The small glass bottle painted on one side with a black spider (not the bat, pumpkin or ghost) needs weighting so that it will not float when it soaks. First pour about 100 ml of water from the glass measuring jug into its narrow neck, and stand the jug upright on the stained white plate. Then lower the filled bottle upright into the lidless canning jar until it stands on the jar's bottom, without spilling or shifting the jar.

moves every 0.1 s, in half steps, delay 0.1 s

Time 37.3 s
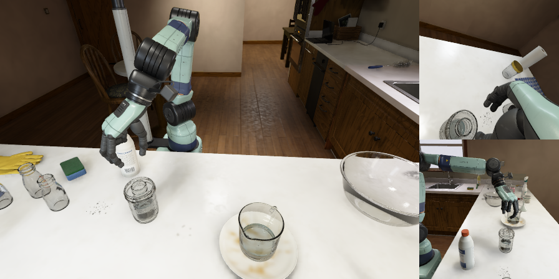C533 R450581361500600503421501438043t516517625i524575625m506576626r490540566l478539559e478522474

hold
hold
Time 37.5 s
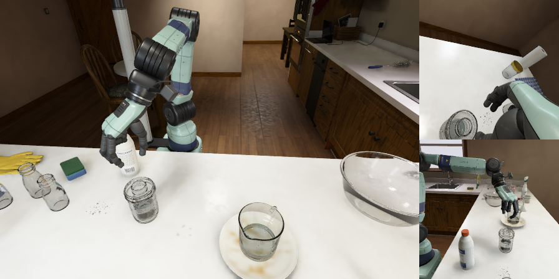C533 R450581361500600503421501438043t516517625i524575625m506576626r490540566l478539559e478522474

hold
hold
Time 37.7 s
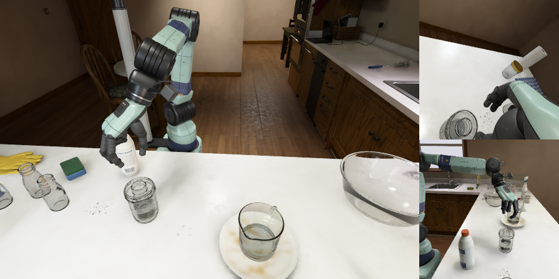C533 R450581361500600503421501438043t516517625i524575625m506576626r490540566l478539559e478522474

hold
hold
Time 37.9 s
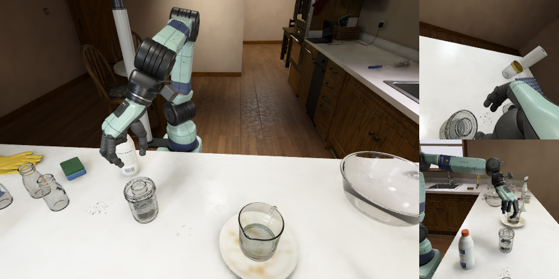C533 R450581361500600503421501438043t516517625i524575625m506576626r490540566l478539559e478522474

done
